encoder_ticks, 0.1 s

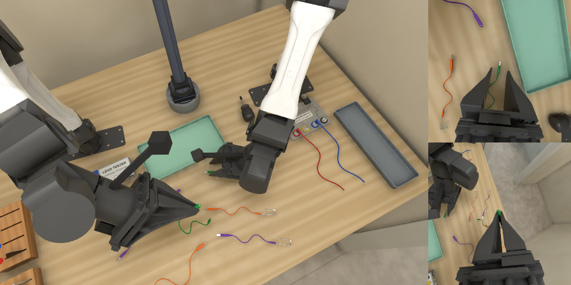R joints 21 -10 106 38 64 112, 380 -57 263, 44 64 -62, 84 -4 55, 6. L joints 38 9 125 38 66 111, 252 14 33, -14 -41 -90, -95 32 0, 30. Camera 466 -37 687, -40 11 -91, 30 95 -2
2287,1936,3258,2477,2773,3324,6,2480,2148,3468,2476,2796,3312,30

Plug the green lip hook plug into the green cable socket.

2281,1929,3261,2465,2780,3322,0,2480,2148,3468,2476,2796,3312,30
